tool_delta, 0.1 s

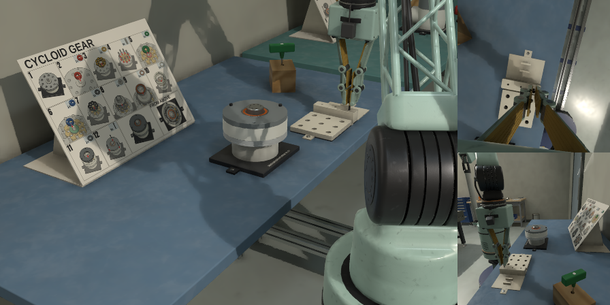R 311 581 1527, 0 100 0, 86 0 -51, 7. Base. Camera 653, -1 44 90, 100 2 0

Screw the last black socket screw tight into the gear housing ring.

R500500484500500500493 B500500500
